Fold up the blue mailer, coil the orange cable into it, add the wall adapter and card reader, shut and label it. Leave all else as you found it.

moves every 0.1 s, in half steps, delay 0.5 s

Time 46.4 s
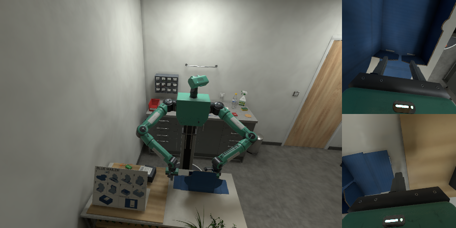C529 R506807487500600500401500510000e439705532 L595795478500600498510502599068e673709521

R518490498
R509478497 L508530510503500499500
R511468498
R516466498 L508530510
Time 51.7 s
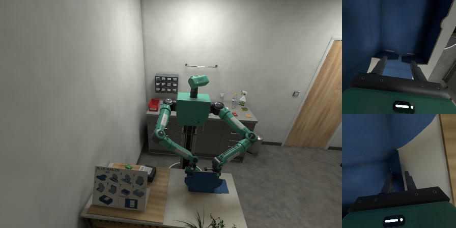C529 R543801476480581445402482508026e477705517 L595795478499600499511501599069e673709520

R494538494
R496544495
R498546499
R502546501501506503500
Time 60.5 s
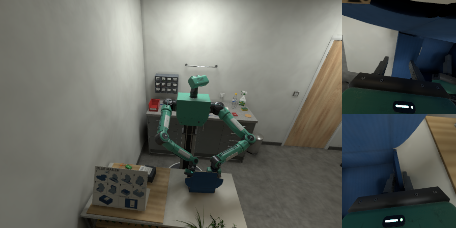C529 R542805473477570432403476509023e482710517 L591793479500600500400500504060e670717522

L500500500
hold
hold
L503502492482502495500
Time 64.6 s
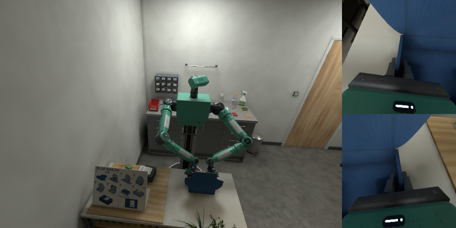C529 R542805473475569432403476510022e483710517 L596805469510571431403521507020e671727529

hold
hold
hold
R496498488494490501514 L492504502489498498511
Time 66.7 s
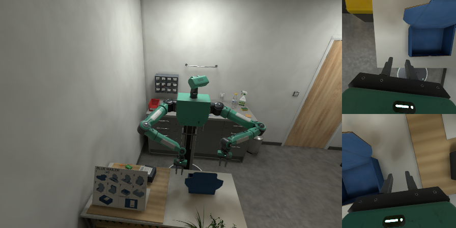C529 R514780485491593463403500524036e436687530 L617755491494598481406501534036e703693547

R371494534507538497500
R372494532505536496500
R371498531505536496500 L501498503
R370500528506536494500
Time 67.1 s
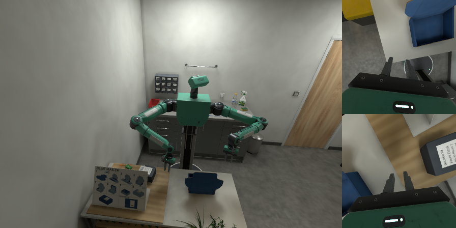C529 R483778492484595472414500551026e419683545 L623750493492598484411500546036e706690552

R369502525506536494500e464492575
R369502525504536493500e471490568
R368502524504538493500 Le499498497
R371504526506536492500
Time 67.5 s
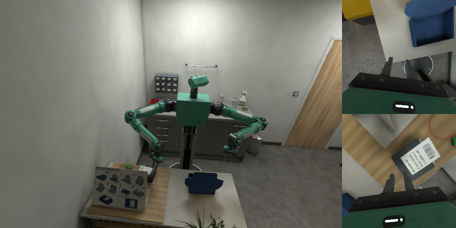C529 R460777497481596480428500569026e406682564 L623750493492598484411500546036e706690552

R369504525504536491500
R368508527504536491500
R373508528504536491500
R375510531503536488500
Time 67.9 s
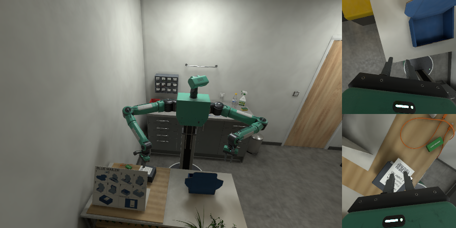C529 R429778503482598490452500587026e399680580 L623750493492598484411500546036e706690552

R376510534502534487500
R379514539502534487500
R403522536501528488500
R435538531498518492500
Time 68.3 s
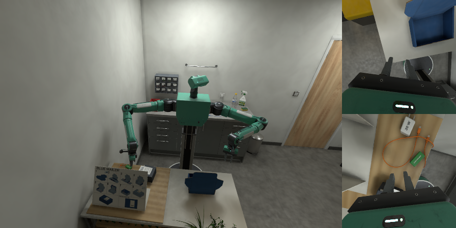C529 R405780507487599497473500596026e396680590 L623750493492598484411500546036e706690552

R468558519499510494500
R490570508
R502560501e510522461
R503540502e507512471
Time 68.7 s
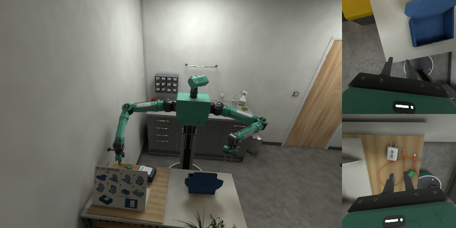C529 R380783514497600500497500600026e395683594 L623750493492598484411500546036e706690552

R502518501
R502504504
hold
hold
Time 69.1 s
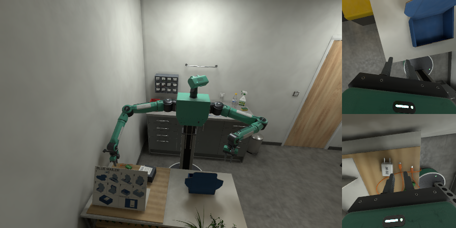C529 R373795517501600500504500600026e397687589 L623750493492598484411500546036e706690552

hold
hold
hold
R502496504
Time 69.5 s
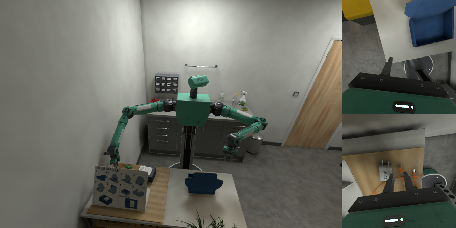C529 R373799517501600500504500600026e397688588 L623750493492598484411500546036e706690552

hold
hold
hold
R502508504499502502495
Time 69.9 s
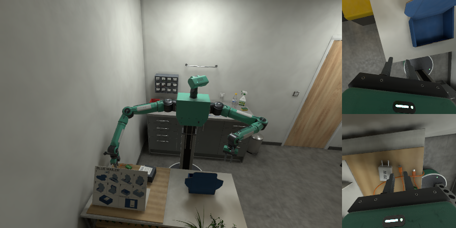C529 R374799517501600500504500600026e397688588 L623750493492598484411500546036e706690552

R503520507499504502500
R503530507500504500500
R502530504
R501528503
R502520501
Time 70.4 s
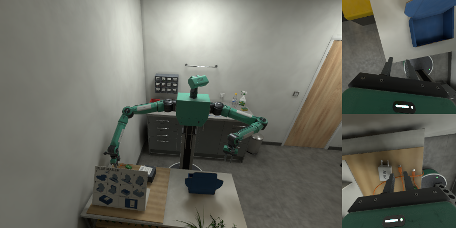C529 R374799517501600500504500600026e397688588 L623750493492598484411500546036e706690552

R502510501
hold
hold
R502498504500500500479
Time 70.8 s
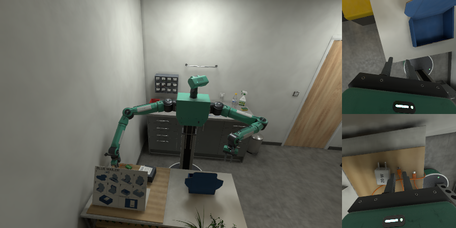C529 R374805518501600500506500600021e398691585 L623750493492598484411500546036e706690552

hold
hold
hold
hold
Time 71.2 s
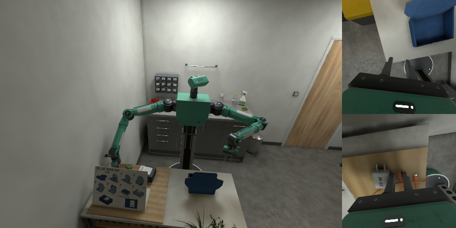C529 R374808518501600500506500600021e399692584 L623750493492598484411500546036e706690552

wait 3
R501498503
hold
hold
R501488503
R501476503
R501454503500498500500
R502434501
R502408501500496500500
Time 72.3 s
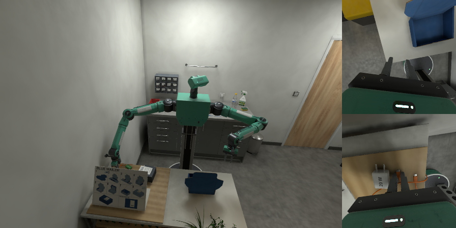C529 R374808518501600500506500600010e399692585 L623750493492598484411500546036e706690552

R502388501500492500500
R501362503498488503500
R502344504494484506500
R502322508489478509500
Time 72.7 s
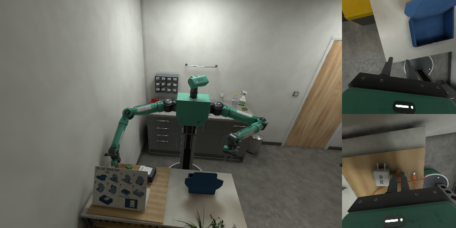C529 R373800518501600500505500600010e397688589 L623750493492598484411500546036e706690552

R503308514484472513500
R502302516479470520500
R503298514477468523500
R502300511476470525500e506512555 Le497502498
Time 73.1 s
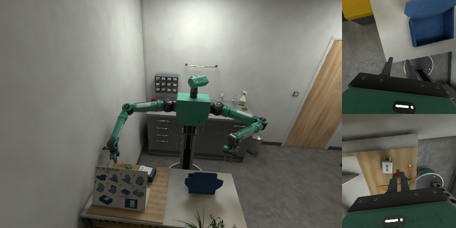C529 R373777518499600498499502600010e394680603 L623750493492599484411500546036e706690552

R502300508477472528500e505516539
R502294508473472533500e504514522
R500294510471472536500
R502300508470476538500
